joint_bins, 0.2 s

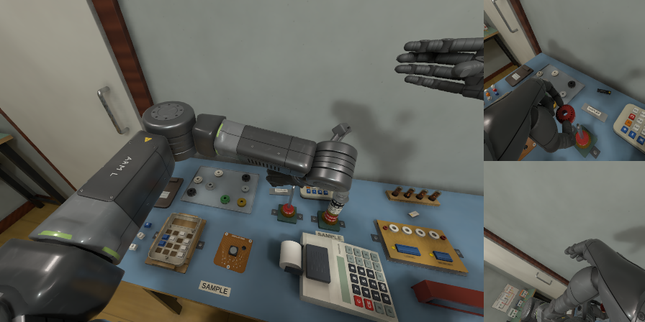R joints 67 42 -18 106 -79 58 -103, 462 -115 505, -20 98 -3, 98 20 -1, 96, tips 15 -12 123, 21 106 124, 4 106 125, -13 107 122, -28 104 102. L joints 98 13 -94 104 62 -115 164, 487 44 183, 38 -12 -92, -32 -95 0, 17, tips 16 -25 107, 17 -69 108, 6 -45 63, -10 -43 56, -22 -42 51. Torso joints 270. Camera 103 29 568, 70 28 -65, 36 -93 -2

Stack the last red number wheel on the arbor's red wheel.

130 128 127 128 128 128 129 255 128 128 128 128 128 128 128 128 128 128 128 128 128 128 128 138 113 118 115 145 129 146 6 128 128 128 128 128 128 128 128 128 128 128 128 128 128 128 127
